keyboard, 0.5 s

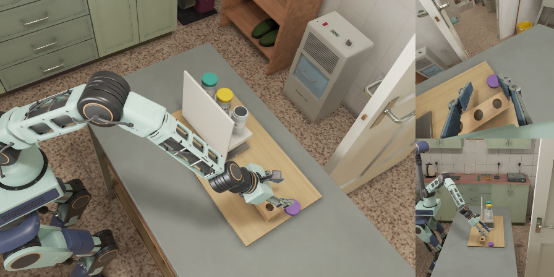R 311 1031 512, 71 67 22, 29 0 -96, 69. Base. Camera 1142, 7 83 56, 100 -8 0

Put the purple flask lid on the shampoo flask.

> d15 f27 s18 e1
